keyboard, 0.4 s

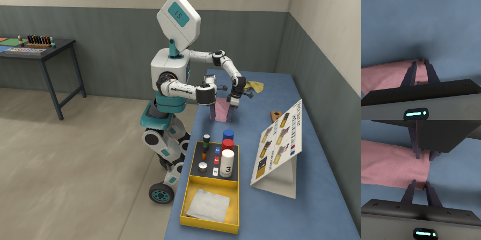R 199 873 1293, 14 99 -2, -18 1 -98, 33. L 291 873 1276, -15 99 3, -18 0 -98, 30. Base. Camera 888, -1 57 82, 100 1 0

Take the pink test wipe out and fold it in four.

R> x1 L> z3
